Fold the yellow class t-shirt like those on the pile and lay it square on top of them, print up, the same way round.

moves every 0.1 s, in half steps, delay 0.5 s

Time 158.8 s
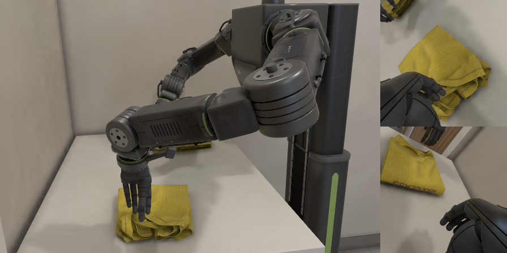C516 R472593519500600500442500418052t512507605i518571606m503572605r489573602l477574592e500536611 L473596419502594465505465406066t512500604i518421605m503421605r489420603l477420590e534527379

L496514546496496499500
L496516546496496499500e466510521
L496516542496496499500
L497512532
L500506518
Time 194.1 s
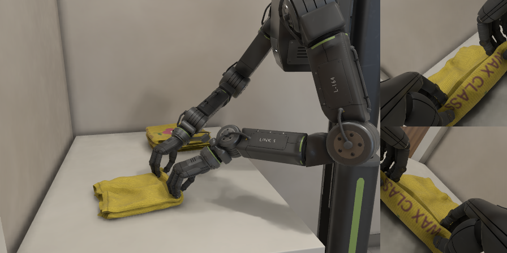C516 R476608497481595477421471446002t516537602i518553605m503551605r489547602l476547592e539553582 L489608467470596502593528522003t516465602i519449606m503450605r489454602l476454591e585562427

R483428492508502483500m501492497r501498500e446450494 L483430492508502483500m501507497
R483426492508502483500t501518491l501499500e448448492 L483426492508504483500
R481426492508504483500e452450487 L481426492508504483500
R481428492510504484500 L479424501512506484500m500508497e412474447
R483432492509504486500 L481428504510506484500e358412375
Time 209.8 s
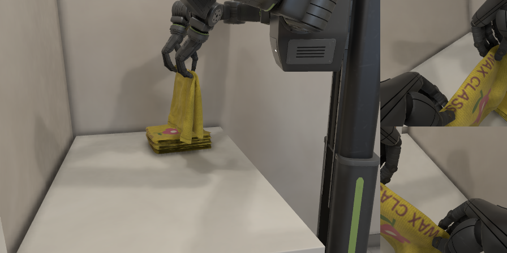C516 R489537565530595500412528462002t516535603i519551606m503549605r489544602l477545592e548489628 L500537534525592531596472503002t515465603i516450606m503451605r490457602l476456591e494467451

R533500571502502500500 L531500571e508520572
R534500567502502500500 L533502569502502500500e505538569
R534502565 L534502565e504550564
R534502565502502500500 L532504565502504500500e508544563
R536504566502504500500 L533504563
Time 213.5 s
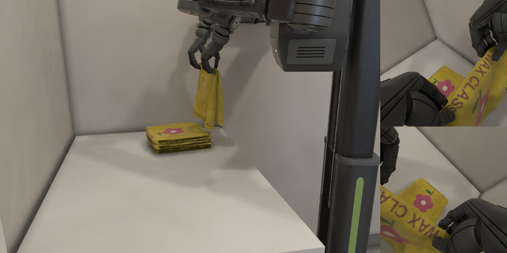C516 R510541615530595501410529468002t515535603i519551606m503549605r489544602l477545592e590492635 L520541583527591531596473497002t516465603i516450606m503451605r490457602l476456591e505482499

R465526484 L463526483e481544477
R459526482502500498500 L461526483
R461524483 L461524483e485538478
R462522485 L465522484e488540479
R466520486500500500500 L467522484e488538479
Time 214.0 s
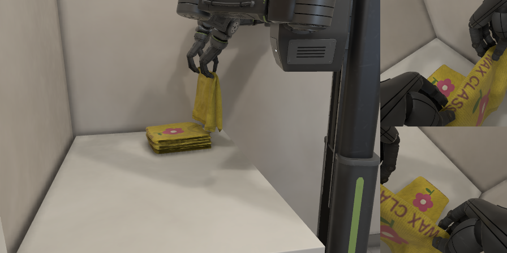C516 R508545614530595501410529468002t515535603i519551606m503549605r489544602l477545592e588492635 L518545583527591531596473496002t516465603i516450606m503451605r490457602l476456591e504485498

R466520486l500499500 L467520484500500498500
R467520484 L467522484
R467520484 L464520486e492530482
R467520484500500498500 L466522486e494538482
R470522487 L468522487500498498500e494538480
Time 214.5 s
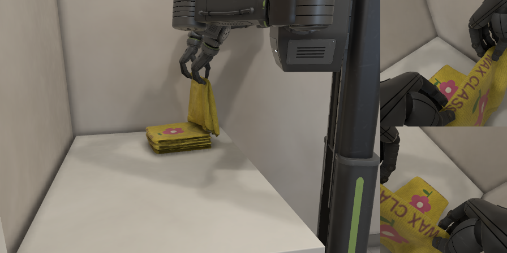C516 R500551612531595502410530468002t515535603i519551606m503549605r489544602l477545592e580493635 L511550580528591532596472496002t516465603i516450606m503451605r490457602l476456591e500492493

R470522487503500497500 L470524487
R472522487 L473524485503500497500
R472522487502500498500 L470522487
R470522487502500498500 L470522487e497528485
R470524487 L470522487500500498500e500538482
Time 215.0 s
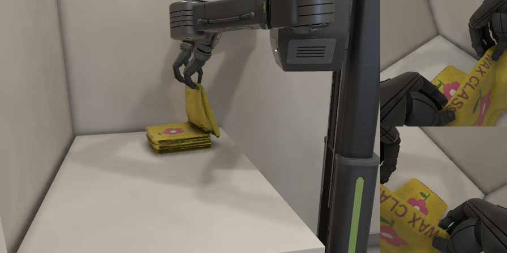C516 R493555609532595502411531468002t515535603i519551606m503549605r489544602l477544592e572494635 L504555578529590532596471496002t516465603i516450606m503451605r490457602l476456591e498498489

R472522487500500498500 L472522487501500496500
R480516489500500498500 L480518489
hold
hold
hold
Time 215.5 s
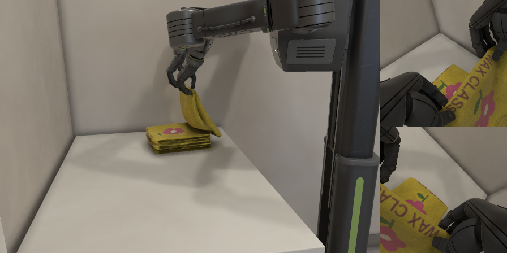C516 R487560607534594503411533468002t515535603i519551606m503549605r489544602l477544592e562496633 L497560576531589533595469495002t516465603i516450606m503451605r490457602l476456591e497504485

L503498497
hold
hold
hold
hold
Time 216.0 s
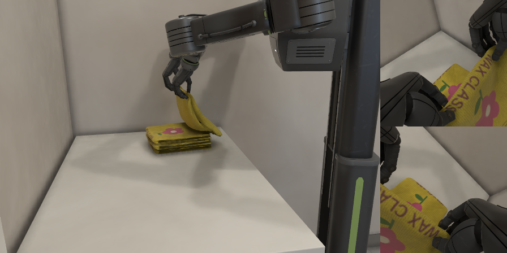C516 R484562606535594503412534468002t515535603i519551606m503549605r489544602l477544592e559496632 L494562575532589533595468495002t516465603i516450606m503451605r490457602l476456591e497508483

R492508492500500498500 L492508492
R480520487 L480520487
R471528483501500496500 L471528483500498498500
R465532482 L466532480
R464534479503500497500e449508480 L466534480501498496500e502530484
R466534480 L466534480e506540485
R466532480502500498500 L466534480503500497500
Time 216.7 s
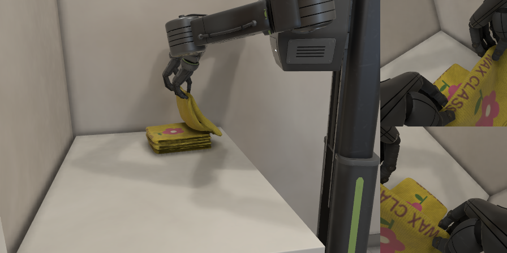C516 R484562606535594503412534468002t515535603i519551606m503549605r489544602l477544592e559497632 L494562575532589533595468495002t516465603i516450606m503451605r490457602l476456591e497508483

R465532482500500498500 L466532480
R465532482501500496500 L465534482503500497500
R465534484 L465534482
R465534484503500497500 L465534484501500496500
R465534484503500497500 L465534484501500496500
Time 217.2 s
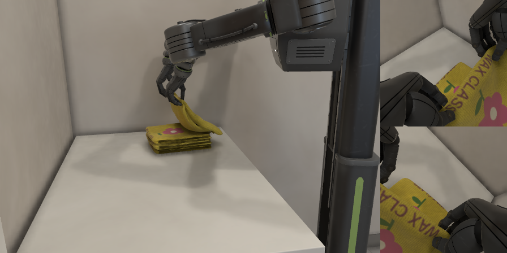C516 R477569603537593503412536468002t515535603i519551606m503549605r489544602l477544592e550499629 L488569572533588533594466496002t516465603i516450606m503451605r490457602l476456591e497512480

R467534482503500497500 L467534484
R467534482503500497500 L467534482503500497500
R467532482503500497500 L465534482503498497500
R467534484503500497500 L465534482503498495500
R467534484503500497500 L467536484
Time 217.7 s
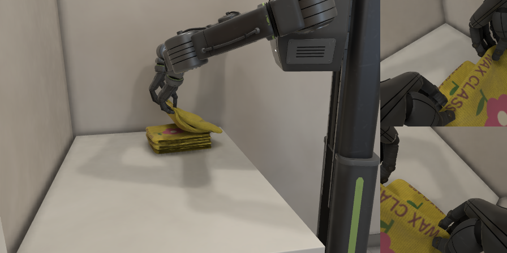C516 R470576600540592504413539468002t515535603i519551606m503549605r489544602l477544592e541502624 L481576569535587534593464496002t516465603i516450606m503451605r490457602l476456591e498517477

R469534485503500495500 L468536487501500494500
R471536485 L470536487501500494500
R470536487503500495500 L472536487501500494500
R470536487503500495500 L471536485503500495500
R472534487 L473536485
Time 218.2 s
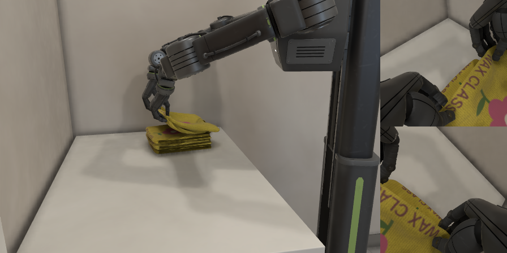C516 R463582598542590505415542469002t515535603i519551606m503549605r489544602l477544592e532506617 L474582566538585535592461495002t516465603i516450606m503452605r490457602l476456591e499521476

R480524489501500496500 L480526487503500497500
R492514492
hold
hold
R502498498
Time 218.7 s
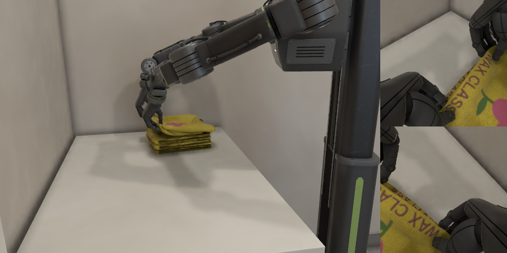C516 R457590595546589506416546470002t515535603i519551606m503549605r489544602l477544592e524511608 L468590564541584536590457495002t516465603i516450606m503452605r490457602l476456591e501524479

hold
hold
hold
hold
L502498498
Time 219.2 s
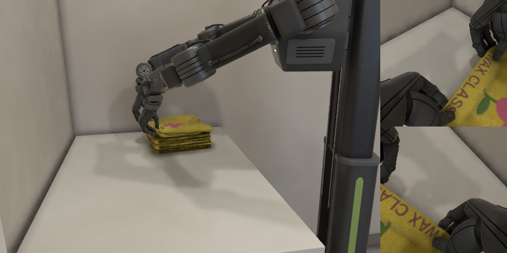C516 R454593594548588507417547470002t515535603i519551606m503549605r489544602l477544592e521514602 L465593563543582537590456494002t516465603i516450606m503452605r490457602l476456591e502525480

hold
hold
hold
L503498497
hold
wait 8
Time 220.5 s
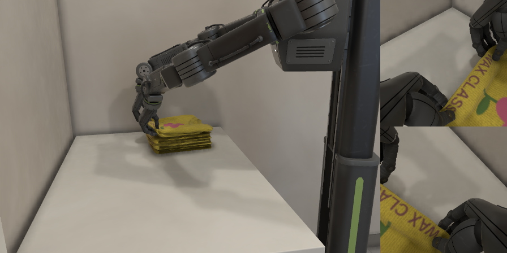C516 R454593594548588507417547470002t515535603i519551606m503549605r489544602l477544592e521514602 L465593563543582537590456494002t516465603i516450606m503452605r490457602l476456591e503525480

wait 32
R501498496t500519491i497485494m501493497l500501500 L500498498t500481491i500515494m501506497r500499500l500499500
R499498496t499508496i498491497m501497498r500503500l500505500 L498500498t498492497i501509497m501502499r499496500l500496501
R497498495t498495501i499499499m501502500r500508500l500508500 L497500497t497505500i501500499m500497500r500493500l500492501
R497500495t498493501i500500499r500507500l500505500 L497500497t497507501m500498500r500493500l501494500
R497500495t498489501i500504499m500506500r500508500l499509500 L496500499t497511501i500495500m500494500r500492500l500492500
R497500495t498493501i500502500m500503500r500503500l500504500 L496500499t497508501i500496500m500497500r500496500l500495500
R497498495t498491500i500506500m500506500r500506500l500508500 L496500499t498509500i500493500m500494500r500493500l500493500
R497498495t499497500i500503500m500502500r500503500l500504500 L497498497t500502500i500498500m500498500r500497500l500497500
R497500495t500496500i500505500m500505500r500506500l500506500 L497498497t501504500i500495500m500495500r500494500l500494500
R497500495t501499500i500502500m500502500r500503500l500503500 L497500497t501501500i500498500m500497500r500497500l500497500
R497500495t501496500i500505500m500505500r500505500l500505500 L497500497t500504500i500495500m500495500r500494500l500494500
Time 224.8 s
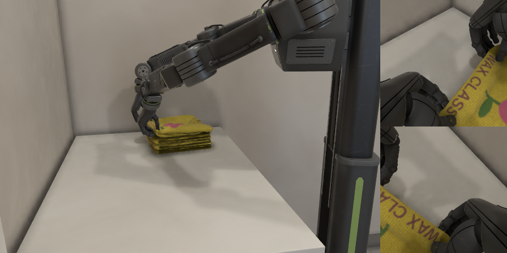C516 R453594594548588507417547470012t513527604i518552605m503552605r489552602l477552592e520515601 L464594563543582537590456494011t513472604i517449605m503448605r490449602l477448592e503525481

R497500495t500498500i500502500m500502500r500502500l500502500 L497500497t500502500i500498500m500498500r500498500l500498500
R499500496t500495500i500505500m500505500r500505500l500505500 L497500497t500505500i500495500m500495500r500495500l500495500
R499498494m500504500 L497500497
R499498496 L498498498
hold
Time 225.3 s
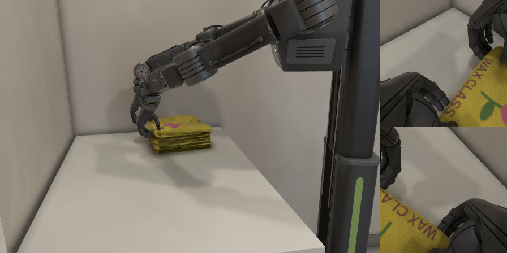C516 R452594594548588507417547470026t512520605i518558605m503558605r489559602l477561592e518516598 L463594563543582537590456494026t513480604i517441605m503441605r490441602l477440592e504525483

R503498497
hold
hold
hold
hold
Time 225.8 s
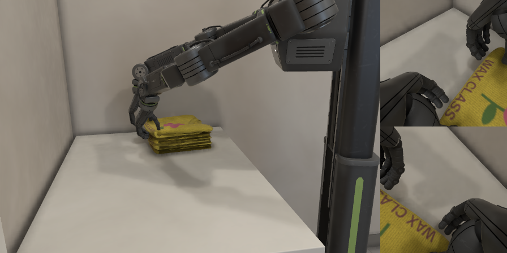C516 R451594593548588507417547470036t513515605i518564605m503564605r489564602l476566592e518516597 L462594563543582537590456494036t512485604i517436605m503436605r490436602l476434592e504525484

hold
R505496497
hold
hold
R505496497
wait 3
R501488496t500499500i500501500m500501500r500501500l500501500 L502488492t500502500i500499500m500499500r500499500l500498500
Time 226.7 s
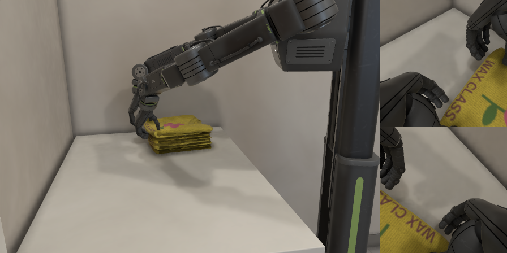C516 R451594593548588507417547470037t512515605i518564605m503564605r489565602l476566592e518516597 L461594563543582537590456494037t512485604i517436605m503436605r490436602l476434592e504525484

R499478494502500502500t500498500i500502500m500502500r500502500l500502500 L500480490500500502500t500503500i500498500m500498500r500498500l500497500
R497472493i500502500 L499472485r500498500
R497468493501500504500t500498500i500502500m500502500r500502500l500502500 L499468485t500502500i500498500m500498500r500498500
R497468495t500498500i500502500m500502500r500502500l500502500 L497468485500500502500t500502500i500498500m500498500r500498500l500499500
R499466494499500504500t500498500i500502500m500502500r500502500 L499466487t500502500i500497500m500498500r500497500l500498500e484480482
R505460489499500504500t500497500i500503500m500502500r500502500l501502500 L504460484497500503500t500502500m500498500
R512452482496500507500m500502500r500502500l501502500e518466539 L513454480496500507500t500502500i500498500m500498500r500498500l501498500
R517446479496500509500t500497500i500503500m500503500r500503500l500503500 L518448477496500509500t500503500i500498500m500497500r500498500l501498500
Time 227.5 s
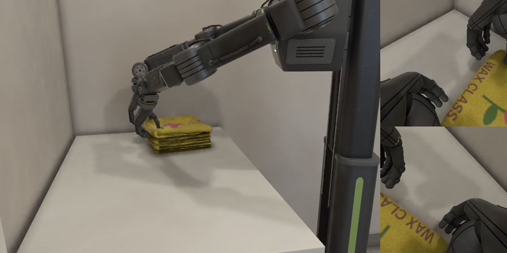C516 R450592593547588507417547470040t512513605i518566605m503566605r489566602l476568592e518514598 L461592562542583537590457495041t512488604i517434605m503434605r490434602l476431592e502524481

R522444476496500509500l500502500 L522444474498500510500i500498500r500498500l500498500
R524444477496500509500t500497500i500503500m500503500r500503500l500502500 L522442474498500510500t500503500i500497500m500497500r500497500l500497500
R524444475496500509500l500502500 L521446472496500509500
R528456467498500510500t500497500i500502500m500502500r500502500l500502500 L519458453494502509500t501502500i500498500m500498500r500497500l500498500
R535470457498500510500i500502500m500502500r500502500l500502500 L520472431492502508500t501503500i500498500m500498500l500499500
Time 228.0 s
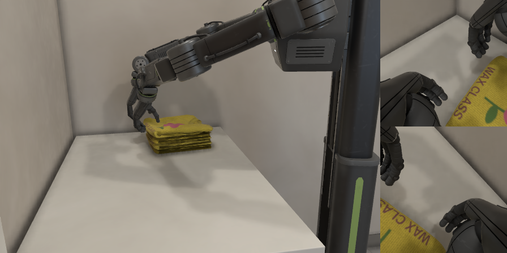C516 R450586592544589507416544470046t512510605i518569605m503569605r489569602l477571592e520511603 L461586560540584536591459495046t512490604i518431605m503431605r489431602l476429592e499521477

R541482448498498510500t500498500m500502500r500502500 L521482410490502510500i500498500m500498500r500498500l500499500e486482417
R544486442498498510500t500498500i500502500m500502500r500502500l500502499 L521486400490502510500i500498500m500498500r500498500l500498499e490480411
R544488442497496512500t500498500i500502500m500502500r500502500 L522488396490502510500t500502500i500498500m500498500r500498500l500498499e491476412
R546490443497498512500t500497500i500502500m500502500r500502500l500503499 L522490396488502508500t500502500i500497500m500498500r500498500l500497499
R544490442497496512500i500502500m500502500r500502500 L522492396488500508500t500502500i500498500m500498500r500498500
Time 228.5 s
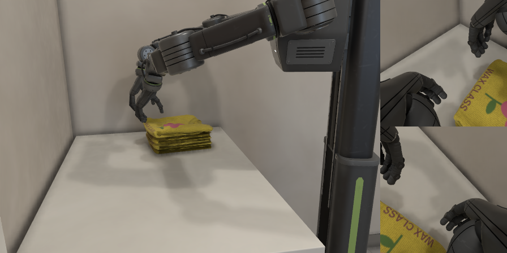C516 R454576587538592505413538469052t512507605i518572605m503572605r489572602l477575592e526504612 L464576555534588534594465496053t512493604i518428605m503428605r489427602l477425592e495516467

R544490444498498510500t500497500i500502500m500502500r500502500l500504499 L522492396488500508500t500503500i500498500m500498500r500498500l500496499
R544490442498496510500m500502500r500502500 L520490396488500508500m500498500r500498500
R544490442498498510500t500498500i500503500m500503500r500503500l500503499 L520490396488502508500t500503500i500498500m500497500r500498500l500498499
R544490442498496510500m500502500 L520492396488502509500m500498500r500498500e517480418
R544490442497496512500t501498500m500502500 L521492398488502509500i500498500m500498500r500498500l500497499e520480421
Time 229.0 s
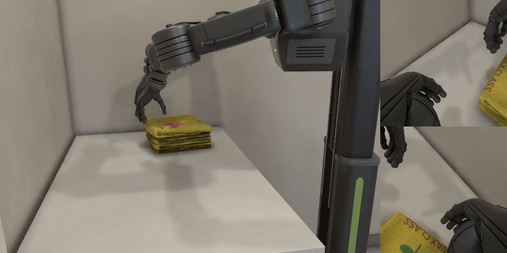C516 R461573577531595504411531467058t512504605i518575605m503575605r489575602l477575592e531501617 L468573537528592528596471497059t513496605i518425605m503425605r489424602l477425592e492512450

R546494443497496512500 L521496400490502510500t500501500e524480421
R550498442497496512500t500498500i500501500m500501500r500501500l500501500 L522498403489502512500t500501500i500498500m500499500r500498500l499496499
R552502442497494512500t500499500 L522502403489502512500m500499500r500499500
R553504440497492512500t500499500i500502500m500502500r500502500l500501499e502510500 L524504405489504512500t500501500i500498500m500498500r500499500
R553504440497492514500t500499500e500512498 L522504404489504512500t500501500i500499500l500498499
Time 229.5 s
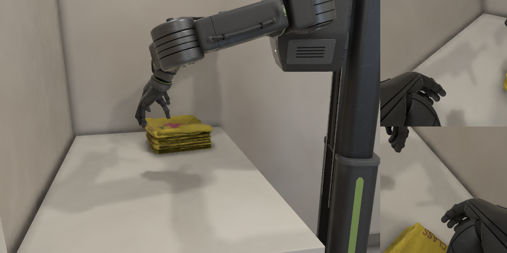C516 R469572567524597504409524465065t512501605i518578605m503578605r489579602l477579590e534501620 L471571517523595521597477499065t513500605i518422605m503422605r489422602l477423591e494510433

R553504440497492514500l500503499 L522504404489504512500t500502500i500499500r500498500
R553504440497494514500t500499500 L524504405489504512500
R552504442497494512500t500499500i499501500m500501500r500502500 L524506405489502512500i500499500m500499500l500497499
R552504442495494511500t500499500 L523506407489502514500e553486432
R552504442495492513500t500498500i500502500m500502500l500502499 L523504407489502514500t500501500i500498500m500498500r500499500
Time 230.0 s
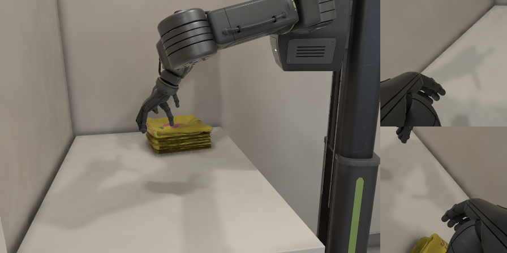C516 R477571556516599503409516462068t513499605i518580605m503580605r489580602l477580590e536502621 L475571498516598514599484499069t513501604i518420605m503420605r489420602l477420590e500507418

R552504442497492514500 L523504407489504514500i500499500
R549504446497494514500 L523504411489504512500l500499500
R536502459 L517504434
L511502461
R508500492500498502500 L506500485498500502500
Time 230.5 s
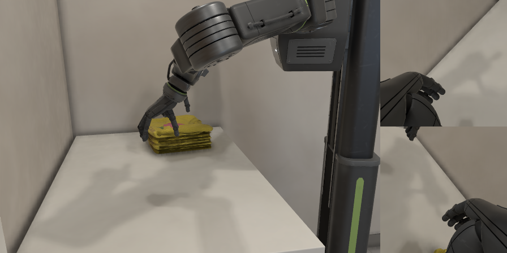C516 R488572543507600502410507457072t512497605i517582605m503582605r489583602l477582589e536507619 L479573478506600506600494498073t513503604i518418605m503418605r489418602l477418589e512504401

R504500499
hold
hold
hold
hold
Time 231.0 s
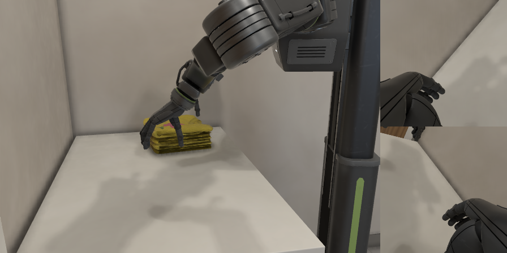C516 R495573535500600500411500454075t512495604i518583605m503583605r489583602l477583589e534512617 L482573464500600501600500496075t513504604i518417605m503417605r489417602l477418589e521503393

R502500502 L502498502
R502502502 L499500504
hold
R502502502
hold
hold
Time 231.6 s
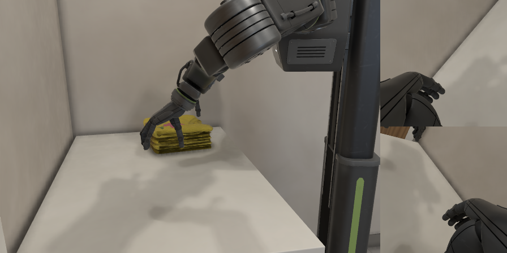C516 R495573535500600500411500454075t512495604i518583605m503583605r489583602l477583589e534512617 L482573464500600500600500496075t513504604i518417605m503417605r489417602l477418589e521503393

hold
R500500535502502500500t500502501i500498501r501499500l499500500e518484519 L513500525500510502500
R498502571504506501500t500508501i500495501m500498500r501498500l500499501e542472538 L521504550501520504500
R497504602506508501500t500502500i500499500m501500500 L529506570501528504500
R498504616508508502500t500508501i500496500m500498500r500497500l500498501 L533506581501532504500
R499504621508508502500t500497499i500501499m500498500r500498500l500499500 L534506584503532507500e457518545
R497504620508508500500t500501499i500497500m500495500r500497500l500498501 L534506584503532507500e457518545
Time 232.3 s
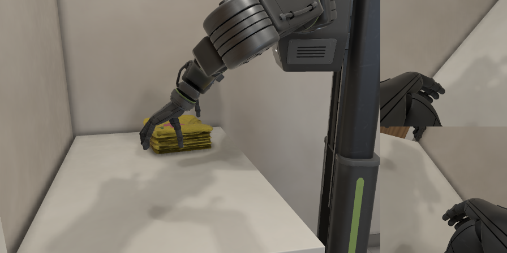C516 R495574535500600500411500454075t512495605i518583605m503583605r489583602l477583589e535512618 L481574464500600500600500496075t513504604i518417605m503417605r489417602l477418589e520503393

R496504618508508500500 L535508582503532507500
R496504618508510500500t500502500i500496500m500496500r500497500l500499501 L533508581503532505500
R497504618508510502500t500504500m500499500 L533508581503532505500
R497504618508510502500t500512500i500493500m500497499r500497500l500498501 L533506581503534505500
R497504618508508502500t500501500i499500500m500500499 L535506582503534505500e464518557
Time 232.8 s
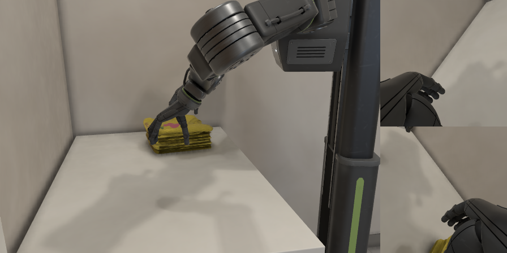C516 R494575555499600504409501458067t512501605i518579605m503581605r490580602l477579590e549505628 L486575478497600501597503478075t513504604i518417605m503417605r489417602l477418589e513507401

R496504616508508502500t500507500i500495500m500496500r500497500l500497501 L536508584503534505500e462516565
R494508607510508502500t500498500i500500499 L543512592503534505500
R492512597510508502500t500500499i500498500r500498500 L552518604503534505500
R492516587510506500500t500501500i500499500m500499500r500498500l500499500 L560522612505536505500
R493518583510506500500t500507500i500496501m500498500r500497500l500497500 L565524618505536505500e473544607
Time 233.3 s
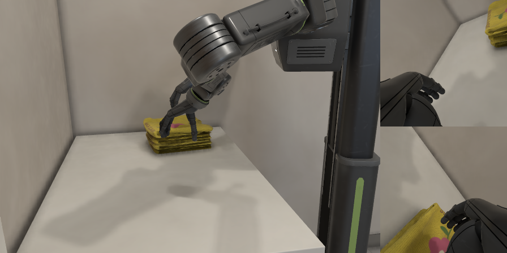C516 R493576578499600509407503463054t513507605i518573605m503576605r490576602l477577591e563501633 L492576493494600503590507458075t513504604i518417605m503417605r489417602l477418589e506512411

R492518580510506500500t500502500i500499500m500499500l500498500 L567524620505536505500e477540610
R492518580510506502500t500508499i500496500m500497500r500497500l500497500 L567524620505536503500e484536613
R492518580510506502500t500499500i500499500 L567524620507536504500e491536611
R492516578510506502500t500503500i500498500r500497500l500497500 L567522620507536504500e499534611
R492516578510506502500t501509499i500494500m500496500 L567522618507536506500e506530610
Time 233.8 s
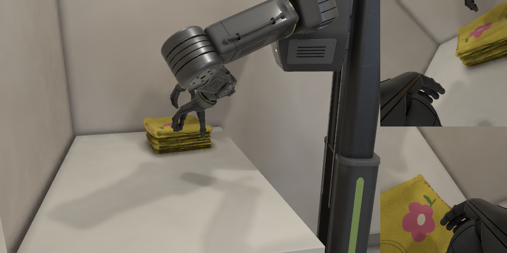C516 R491577596499599514405504468052t513508604i518571605m503573605r490573602l477574592e570499634 L499579511492599506579510440075t513504604i518417605m503417605r489417602l477418589e500517424

R491518574510506502500t500499500i500498500m500497500r499498500 L564524613505536505500e511526605
R492528562508506502500t500497500m500497500 L545528592505532503500e510518582
R492540545508504502500t499495501m500498500r500498500l500499500 L522532567504528501500
R493548531506504501500t500498500 L504536544502522500500
R493550523 L495536532502520500500
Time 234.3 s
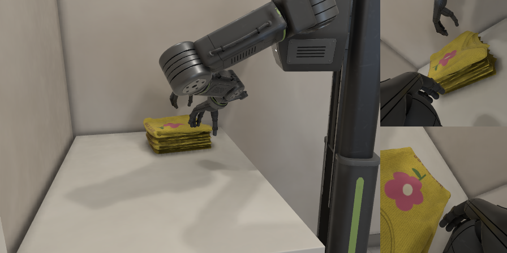C516 R489581612499598520404505472043t513513604i518568606m503570605r490569602l477570592e572499635 L512584534491599511562514423075t513504604i518417605m503417605r489417602l477418589e497524445

R495546513 L493534521
R500540508502502500500 L494530515
R502536502e479516493 L497528512500504500500
R502532498e481514494 L498528510
R501532496e479514493 L498526508
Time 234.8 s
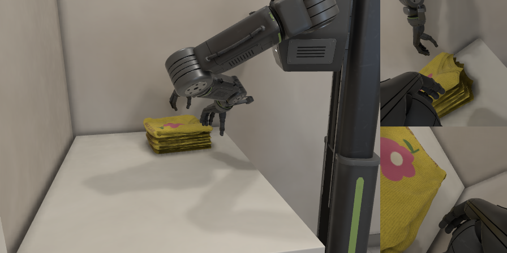C516 R487589625499597525403505475040t513513605i518566606m503566605r490566602l477568592e568501634 L519591553492599515544517412075t513504604i518417605m503417605r489417602l477418589e499528462

R503530497 L498524508e513522505
R503522497 L499516504
L500510502
hold
hold
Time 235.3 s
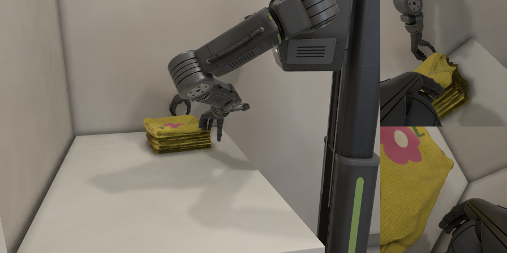C516 R487596626499597526403505476040t513513604i518566606m503565605r490566602l477568592e565504633 L518596556493598516539517410075t513504604i518417605m503417605r489417602l477418589e500530463

R500498498
hold
hold
hold
hold
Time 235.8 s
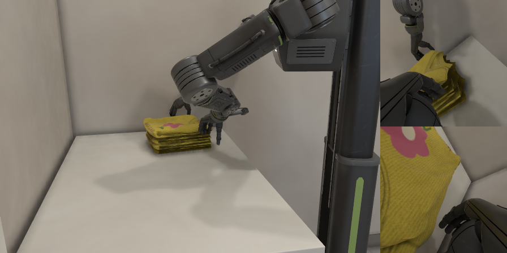C516 R487600626499597526403505476040t513513604i518566606m503565605r490566602l477568592e563506632 L518600557493598516539517410075t513504604i518417605m503417605r489417602l477418589e502533464

R501496496
L501498496
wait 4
R503498495 L502498500
R505496489
R506496485 L502498502
R506496483 L500500502
R506496483 L500500502
R506496483 L500500502
R508498483 L500498502
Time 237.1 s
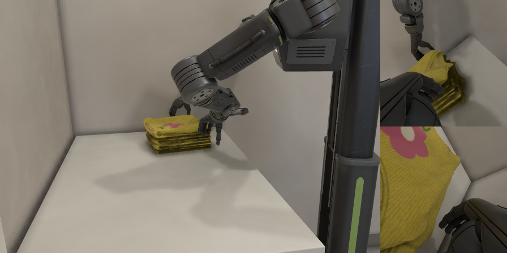C516 R487600626499597526403505476040t513513604i518566606m503565605r490566602l477568592e563506632 L518600557493598516539517410075t513504604i518417605m503417605r489417602l477418589e502533464

R508498483 L501498504
R508498483
R506496483 L499498504
R506496483
R506496481 L500498502
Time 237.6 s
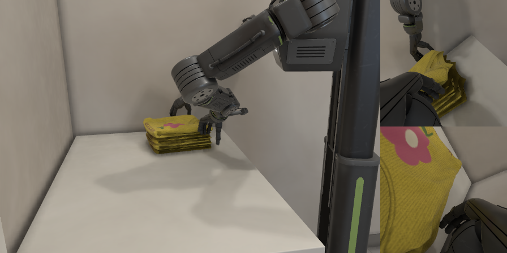C516 R487600623499597526403505476040t513513604i518566606m503565605r490566602l477568592e564506632 L517600558493598516539517410075t513504604i518417605m503417605r489417602l477418589e502533465

R508498481 L500498502
R508498483 L500498502
R508498483 L499500504
R506496483
R505496487
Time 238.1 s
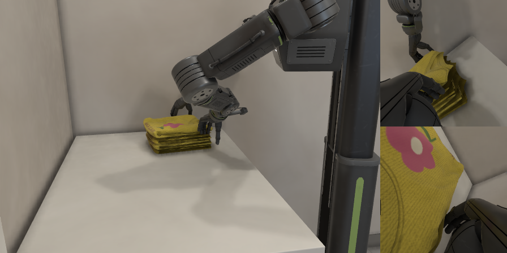C516 R488599621499596526403505476040t513513604i518566606m503565605r490566602l477568592e565506632 L517600559493598516539517410075t513504604i518417605m503417605r489417602l477418589e502533465

L502498500
hold
hold
hold
hold
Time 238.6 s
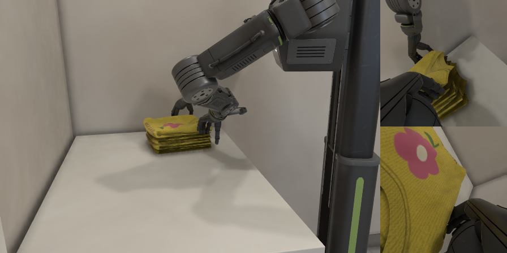C516 R490599617499596526403505476040t512513604i517566606m503565605r490566602l477568592e565506632 L517600560493598516539517410075t513504604i518417605m503417605r489417602l477418589e502533466

R499498504i501500499 L504498491
R497498512 L506496485
R494498519 L507496479
R493498523 L507496479
R493498523i499500501 L507496477
R495494523m500501500r500501500l500501500 L509494478
R496482519 L510482476500496500500
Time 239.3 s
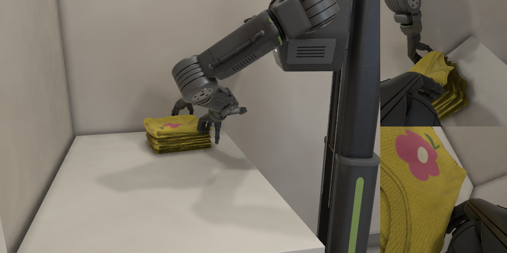C516 R490599617499597526403505476040t512513604i518565605m503565605r490566602l477568592e565506633 L517600559493598516539517410075t513504604i518417605m503417605r489417602l477418589e502533466

R497468514t500499500i500501500 L511468472500492500500e492490482
R497456512 L511456470500488500500e488484481
R498452510 L511452472500488500500
R499464506 L507464477
R502478502
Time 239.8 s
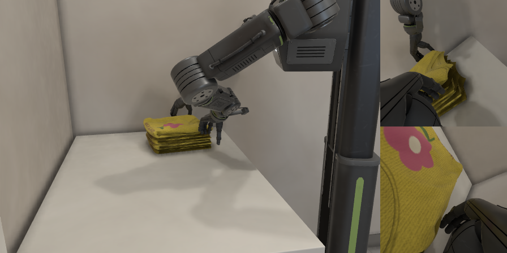C516 R488599622499597526403505476040t513513604i517566606m503566605r490566602l477568592e565506632 L518599556493598516539517410075t513504604i518417605m503417605r489417602l477418589e502533463

L504490493500498500500
hold
hold
hold
R501484494t500499500i500501500m500501500r500501500l500501500 L490486473500492500500
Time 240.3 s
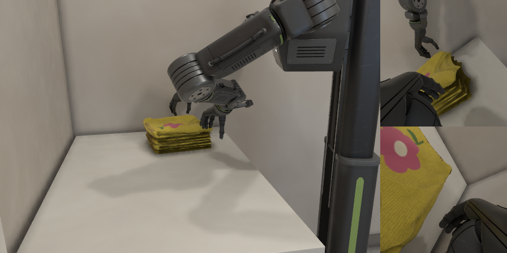C516 R487591624499597526403505476041t512512604i518567605m503566605r490567602l477568592e567502634 L520591551492598515545517413075t513504604i518417605m503417605r489417602l477418589e500531458

R502468490500498500500t500498500i500502500m500503500r500502500l500503500 L480470446498484498500
R503456488l500502500 L468458425498478498500e486474435
R505450487498498500500t500497500i500502500r500502500l500502500 L464452414497474497500e486468429
R507450487498498500500m500501500r500502500 L463452411496474499500e488464427
R506450485t500497500i500502500m500502500r500503500l500502500 L463454411497474497500e493464424
R508458465496496499500i500502500m500502500l500502500 L461462409495474497500e498466420
